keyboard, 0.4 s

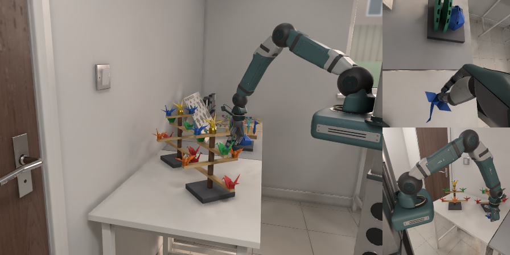R 207 425 1415, -50 80 -33, 66 60 45, 0, tips 15 38 125, 16 56 126, 7 44 71. Base. Camera 506, 1 23 97, 100 -3 0

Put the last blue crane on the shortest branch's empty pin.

> d45 r58 s80 q12
